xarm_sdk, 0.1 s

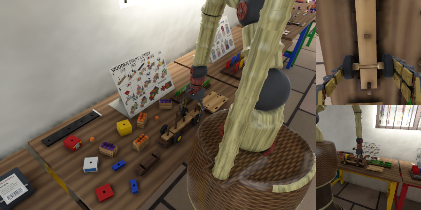R 449 -152 52, 1 0 -100, 96 28 1, 103. Base. Camera -237 570 871, 64 -46 -62, -55 -83 4
arm.set_servo_cartesian([449.3, -152.4, 52.1, 179.7, 0.1, 106.3])
arm.set_gripper_position(661)
base.move(0.0, 0.0, 0.0)

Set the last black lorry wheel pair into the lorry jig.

arm.set_servo_cartesian([449.2, -152.4, 46.5, 179.6, 0.1, 106.3])
arm.set_gripper_position(600)
